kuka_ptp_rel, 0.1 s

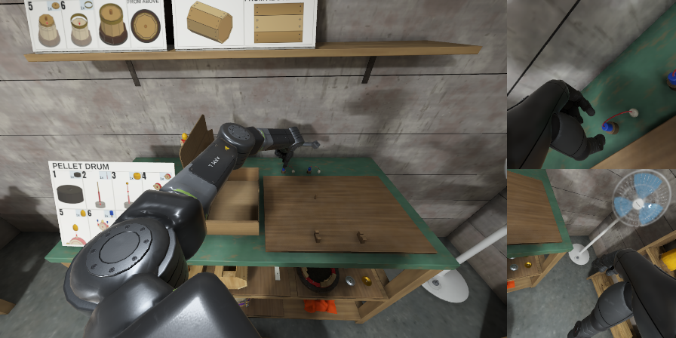R joints 84 54 -61 128 65 -98 66, 420 -195 277, 0 0 -100, 100 0 0, 96, tips 15 -12 123, 21 106 124, 4 106 125, -13 107 122, -28 104 102. L joints 87 37 -114 40 71 -54 62, 645 500 61, -9 8 -99, -71 -70 1, 19, tips 15 -23 124, 15 -71 126, 6 -43 74, -10 -40 66, -21 -39 60. Torso joints 320. Base. Head 48 38. Camera 62 65 603, 51 58 -63, 74 -67 -2

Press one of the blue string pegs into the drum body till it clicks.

L: GRIP(19.0)
